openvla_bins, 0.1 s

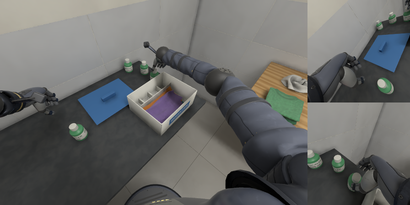R 7 -234 834, -37 43 82, 45 -70 56, 53, tips 15 13 124, 21 81 125, 4 81 126, -13 81 121, -28 84 109. L -400 20 498, -3 53 85, 20 83 -52, 28, tips 15 -25 124, 21 -68 125, 4 -68 126, -12 -69 122, -28 -71 109. Base. Head -15 50. Camera 606, 0 -64 -77

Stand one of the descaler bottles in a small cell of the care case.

128 130 131 128 128 128 122 128 129 128 128 127 128 128 127 128 128 128 128 128 128 128 128 128 128 128 128 128 76 128 128 128 128 128 128 128 128 128 128 128 128 128 128 128 128 128 128 128 128
